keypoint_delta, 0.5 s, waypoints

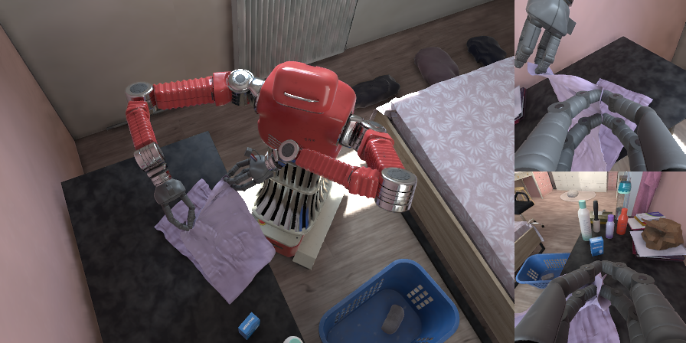R -196 1329 518, 47 52 -72, -84 -1 -55, 0, tips 19 -2 147, 18 7 148, -18 4 147, -18 -11 148. L -65 1349 678, -82 55 -13, 5 30 95, 0, tips 18 6 147, 18 -4 148, -18 -3 147, -18 7 147. Camera 2355, 1 88 47, 100 -2 0

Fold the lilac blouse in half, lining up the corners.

R444577545505510513506510511t500528482i500459471m500464474r500540475 L439573546517523509508513504t501472483i500538473m500535474r500462474
